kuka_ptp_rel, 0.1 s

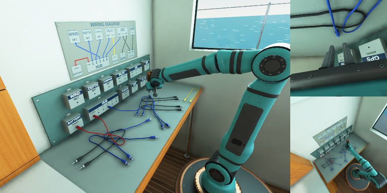R joints 13 -12 124 -40 34 57, 612 -213 69, 51 -49 -71, 69 72 0, 21. Camera 107 696 531, 47 -76 -44, -86 -51 -4

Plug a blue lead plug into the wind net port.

PTP_REL {A1 0.30, A2 0.87, A3 0.30, A4 -1.14, A5 -1.05, A6 1.18}
